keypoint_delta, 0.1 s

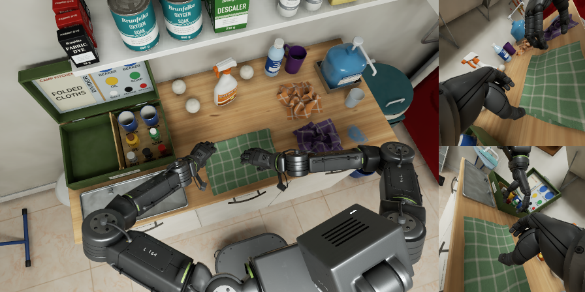R 124 1041 335, -19 97 11, -90 -22 37, 49, tips 13 9 104, 17 70 105, 3 70 105, -11 71 102, -23 72 92. L -33 1042 364, 11 97 20, -55 23 -80, 49, tips 13 -8 104, 18 -70 105, 3 -70 105, -11 -71 102, -23 -72 92. Base. Camera 2077, 1 93 37, 100 -1 0

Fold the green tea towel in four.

R462496501517499498500504477t500500500i500500500m500500500r500500500l500500500 L497494525490498495509505482t500500500i500501500m500500500r500501500l500500500 B500500500
